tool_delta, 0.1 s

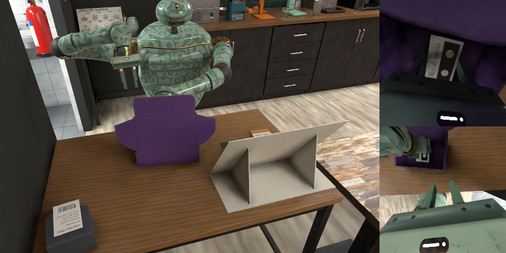R -250 478 1035, 13 94 -32, -91 -1 -40, 33. L -99 694 903, 2 98 -20, -99 0 -12, 69. Base. Camera 739, -1 55 83, 100 1 0

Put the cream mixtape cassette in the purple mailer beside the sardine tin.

R500500500 L498500505500500500489 B500500500
